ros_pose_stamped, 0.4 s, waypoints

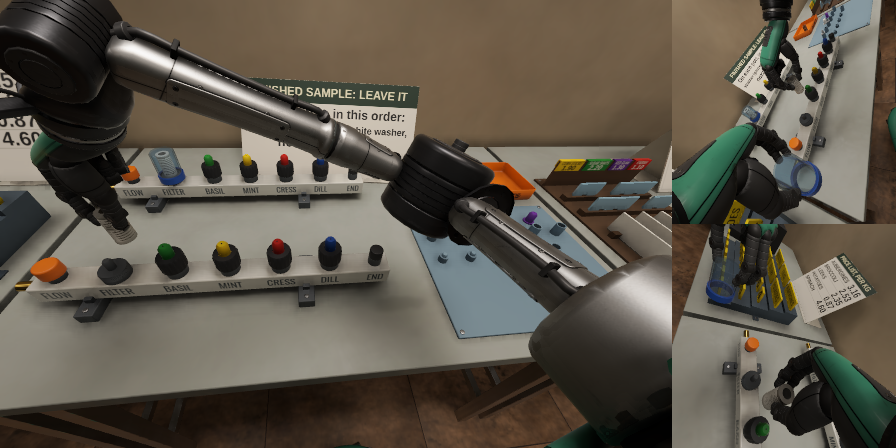R 469 154 172, -1 -1 -100, 72 69 -1, 17, tips 15 31 124, 24 62 125, 6 63 125, -10 43 56, -22 42 51. L 432 380 196, 0 -2 -100, -54 84 -2, 41, tips 15 -19 124, 24 -75 126, 7 -74 125, -10 -43 56, -22 -42 51. Base. Head -19 36. Camera 149 -28 409, 67 -26 -69, -32 -95 5
right_pose: {position: {x: 0.4693, y: 0.1537, z: 0.1723}, orientation: {x: -0.391, y: -0.920, z: 0.007, w: 0.000}}
right_gripper: {position: 0.0167}
right_thumb: {thumb_x: 0.0149, thumb_y: 0.0311, thumb_z: 0.1240}
right_index: {index_x: 0.0241, index_y: 0.0625, index_z: 0.1247}
right_middle: {middle_x: 0.0056, middle_y: 0.0630, middle_z: 0.1251}
right_ring: {ring_x: -0.0099, ring_y: 0.0434, ring_z: 0.0555}
right_little: {little_x: -0.0220, little_y: 0.0423, little_z: 0.0507}
left_pose: {position: {x: 0.4319, y: 0.3803, z: 0.1957}, orientation: {x: 0.281, y: -0.960, z: 0.009, w: 0.002}}
left_gripper: {position: 0.0406}
left_thumb: {thumb_x: 0.0154, thumb_y: -0.0190, thumb_z: 0.1244}
left_index: {index_x: 0.0239, index_y: -0.0752, index_z: 0.1255}
left_middle: {middle_x: 0.0066, middle_y: -0.0739, middle_z: 0.1251}
left_ring: {ring_x: -0.0100, ring_y: -0.0433, ring_z: 0.0562}
left_little: {little_x: -0.0219, little_y: -0.0420, little_z: 0.0508}
base: {forward: 0.0000, left: 0.0000, turn_left: 0.000}
head: {pan: -0.330, tilt: 0.620}

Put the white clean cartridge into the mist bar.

right_pose: {position: {x: 0.4835, y: 0.2017, z: 0.1483}, orientation: {x: -0.383, y: -0.924, z: -0.001, w: 0.001}}
right_gripper: {position: 0.0017}
right_thumb: {thumb_x: 0.0174, thumb_y: 0.0572, thumb_z: 0.1139}
right_index: {index_x: 0.0218, index_y: 0.0506, index_z: 0.1211}
right_middle: {middle_x: 0.0053, middle_y: 0.0494, middle_z: 0.1192}
right_ring: {ring_x: -0.0100, ring_y: 0.0437, ring_z: 0.0554}
right_little: {little_x: -0.0212, little_y: 0.0415, little_z: 0.0516}
left_gripper: {position: 0.0253}
left_thumb: {thumb_x: 0.0175, thumb_y: -0.0458, thumb_z: 0.1174}
left_index: {index_x: 0.0222, index_y: -0.0592, index_z: 0.1224}
left_middle: {middle_x: 0.0060, middle_y: -0.0610, middle_z: 0.1212}
left_ring: {ring_x: -0.0101, ring_y: -0.0435, ring_z: 0.0561}
left_little: {little_x: -0.0213, little_y: -0.0413, little_z: 0.0509}
base: {forward: 0.0002, left: 0.0000, turn_left: 0.000}
